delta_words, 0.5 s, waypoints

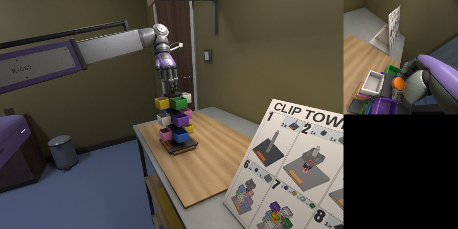R -10 125 666, 0 100 0, 18 0 -98, 28, tips 16 25 122, 23 68 122, 7 67 123, -8 29 66, -17 31 56. Base. Camera 395, -3 34 94, 100 10 0

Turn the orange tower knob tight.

R away 1 ccw 68 open 2t500500500i500500500m500501500r500500499l500500501 B500500500
